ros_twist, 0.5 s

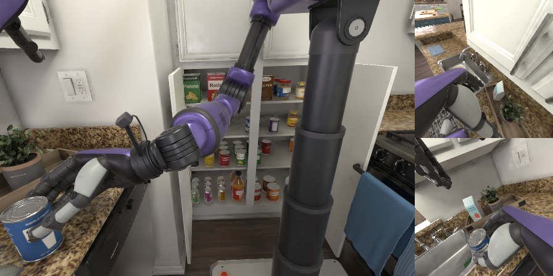R 707 205 989, 64 61 -47, 69 -73 0, 68, tips 26 35 217, 36 129 219, 6 129 219, -22 122 213, -48 126 191. L 784 100 1280, 39 -47 -79, -40 -86 32, 168, tips 26 19 216, 37 -182 218, 7 -183 219, -22 -184 213, -49 -181 180. Camera 338 549 1301, 0 -92 -39, -100 1 -3

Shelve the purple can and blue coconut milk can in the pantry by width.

right_twist: {linear: {x: -0.002, y: -0.002, z: 0.038}, angular: {x: 0.00, y: 0.00, z: 0.00}}
right_gripper: {position: 0.053}
right_thumb: {thumb_x: 0.000, thumb_y: 0.000, thumb_z: 0.000}
right_index: {index_x: 0.000, index_y: 0.000, index_z: 0.000}
right_middle: {middle_x: 0.000, middle_y: 0.000, middle_z: 0.000}
right_ring: {ring_x: 0.000, ring_y: 0.000, ring_z: 0.000}
right_little: {little_x: 0.000, little_y: 0.000, little_z: 0.000}
left_twist: {linear: {x: 0.000, y: 0.000, z: 0.000}, angular: {x: 0.00, y: 0.00, z: 0.00}}
left_gripper: {position: 0.168}
left_thumb: {thumb_x: 0.000, thumb_y: 0.000, thumb_z: 0.000}
left_index: {index_x: 0.000, index_y: 0.000, index_z: 0.000}
left_middle: {middle_x: 0.000, middle_y: 0.000, middle_z: 0.000}
left_ring: {ring_x: 0.000, ring_y: 0.000, ring_z: 0.000}
left_little: {little_x: 0.000, little_y: 0.000, little_z: 0.000}
